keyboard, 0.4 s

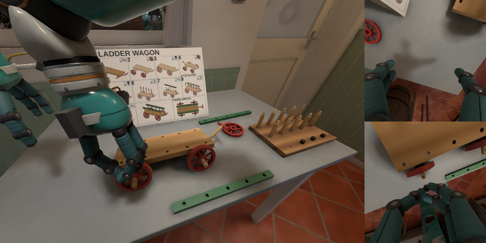R -108 202 128, 11 98 -17, 99 -12 -1, 0, tips 0 -7 145, 12 12 147, -12 1 143. L -343 168 231, 0 100 1, 57 0 -82, 122, tips 0 70 145, 12 -69 147, -12 -69 147. Base. Head -3 36. Camera 1050, 0 58 81, 100 0 0

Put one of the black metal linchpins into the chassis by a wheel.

R> a2 f9 s1 q3 thumb 0 -1 0 index 0 -2 -1 L> x1
